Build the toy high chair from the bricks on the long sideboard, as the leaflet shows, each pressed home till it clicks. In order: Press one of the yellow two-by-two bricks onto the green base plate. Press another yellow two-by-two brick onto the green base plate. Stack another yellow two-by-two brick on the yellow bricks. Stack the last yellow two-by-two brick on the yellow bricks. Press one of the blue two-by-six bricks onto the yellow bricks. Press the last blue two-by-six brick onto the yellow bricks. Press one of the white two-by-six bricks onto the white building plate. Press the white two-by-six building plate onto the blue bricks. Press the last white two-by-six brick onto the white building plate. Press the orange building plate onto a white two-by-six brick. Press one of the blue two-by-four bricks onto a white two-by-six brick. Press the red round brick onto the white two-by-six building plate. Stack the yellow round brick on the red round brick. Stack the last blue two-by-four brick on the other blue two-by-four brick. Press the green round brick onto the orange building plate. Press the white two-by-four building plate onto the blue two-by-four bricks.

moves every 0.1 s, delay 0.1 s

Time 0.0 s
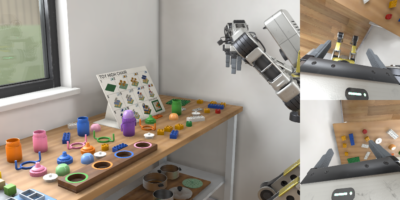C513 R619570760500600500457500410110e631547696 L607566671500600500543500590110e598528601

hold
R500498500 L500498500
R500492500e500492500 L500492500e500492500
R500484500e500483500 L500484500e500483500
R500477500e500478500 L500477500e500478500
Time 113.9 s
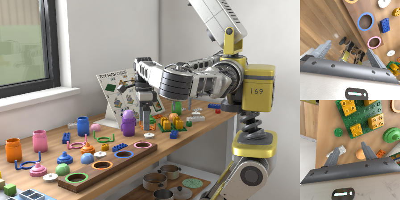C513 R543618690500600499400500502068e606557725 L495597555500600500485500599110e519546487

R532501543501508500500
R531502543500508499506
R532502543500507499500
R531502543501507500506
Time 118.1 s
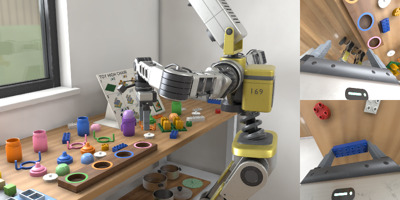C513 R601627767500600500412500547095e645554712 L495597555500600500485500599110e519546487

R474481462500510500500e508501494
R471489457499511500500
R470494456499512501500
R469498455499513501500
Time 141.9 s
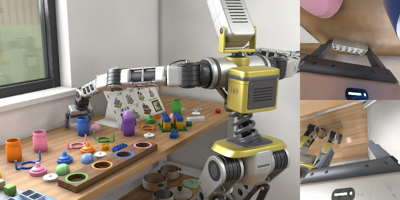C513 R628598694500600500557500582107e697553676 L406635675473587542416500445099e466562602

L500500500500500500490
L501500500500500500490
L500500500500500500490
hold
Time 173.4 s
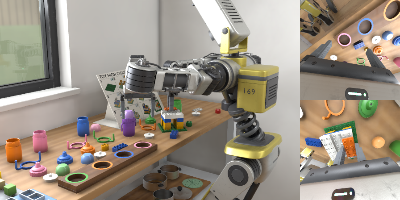C513 R526615677500600500483500599031e588560715 L489598582500600500401500483107e494546510

R500506500
R501508500
R501511500
R501513500
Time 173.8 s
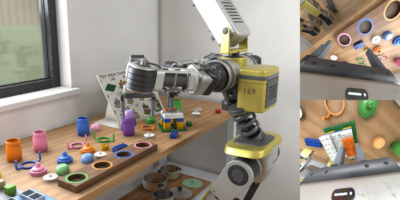C513 R526616677499600500483500599031e588560715 L489598582500600500401500483107e494545510

R501514500
hold
hold
R501505500
R501499500500500499512
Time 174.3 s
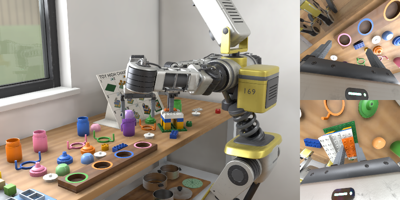C513 R526616677499600500483500599031e588561715 L489598582500600500401500483107e494546510

R501498500
hold
hold
R499498500
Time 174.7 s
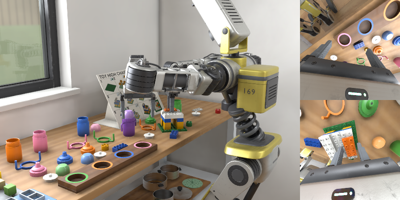C513 R526616677500600500483500599043e588561715 L489598582500600500401500483107e494546510

R500489499
R500480495500502500508
R501481481500506500500
R502488467500510500517
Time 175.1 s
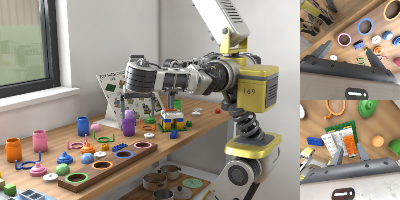C513 R526611676500600500484500599045e588559715 L489598582500600500401500483107e494546510

R502497455500513500500e475496487
R503503449500515500509
R503510447500515500500
R503515448500515500507
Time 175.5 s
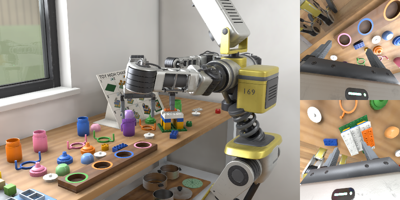C513 R527609658500600500502500600071e578557710 L489598582500600500401500483107e494546510

R503524454499513500500
R502530464499511500500
R501529478
R501523491500503500500
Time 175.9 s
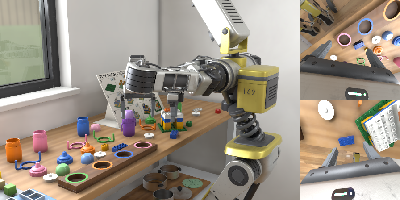C513 R528617640500600500520500598078e566563700 L489598582500600500401500483107e494546510

R500513498
R500504500
R500500500
hold
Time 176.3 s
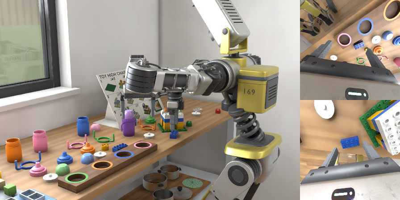C513 R528625636500600500524500597078e565566698 L489598582500600500401500483107e494546510

R500502500
R501513500
R501525500
R501526500
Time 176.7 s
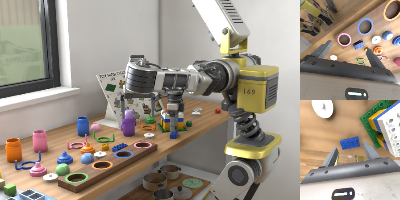C513 R529629636500600500524500597078e565568698 L489598582500600500401500483107e494546510

R500520500
R500511500
R500504500
hold
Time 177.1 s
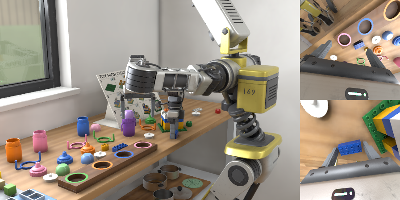C513 R529636636500600500524500597078e566572698 L489598582500600500401500483107e494546510

R500500500500500500460
R500500500500500500460
R500500500500500500460
R500500500500500500490
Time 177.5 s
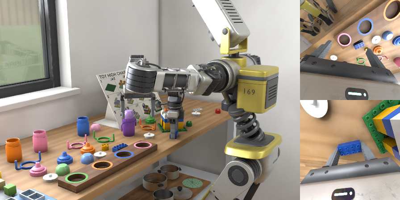C513 R529636636500600500524500597063e566572698 L489598582500600500401500483107e494546510

R500500500500500500490
R500500500500500500490
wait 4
R500485500
R500470500
R500460503500503500500
R500457506500507500500
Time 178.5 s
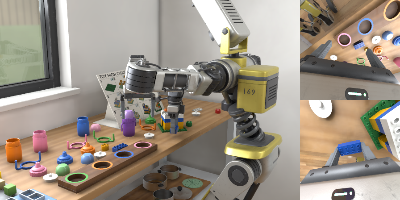C513 R529628636500600500525500597063e565569698 L489598582500600500401500483107e494546510

R500462509500512499500
R500472512500516499500
R500481514500519500500
R500486514500519500500
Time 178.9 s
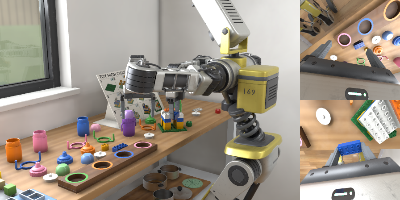C513 R529613641500600500543500590063e567561701 L489598582500600500401500483107e494546510

R500490514500519500500
R500494515500519500500
R500496515500518500500
R500497514500518500500e509495507
